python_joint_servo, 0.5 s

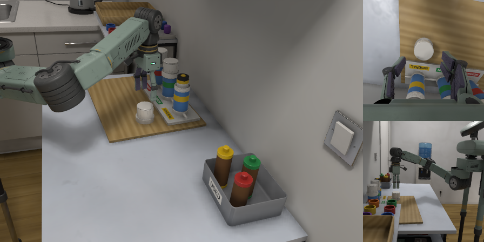R joints 63 103 -72 102 -73 104 -149, 690 -77 126, 1 0 -100, -22 98 0, 82. Torso joints 612. Base. Camera 432 -1060 652, 32 79 -53, 94 -33 8
arm.servo_j([1.092, 1.800, -1.255, 1.787, -1.278, 1.816, -2.597])
arm.gripper.move(0.082)
torso.move(0.612)
base.move(0.000, 0.000, 0.000)

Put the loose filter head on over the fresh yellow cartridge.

arm.servo_j([1.112, 1.765, -1.297, 1.837, -1.304, 1.775, -2.623])
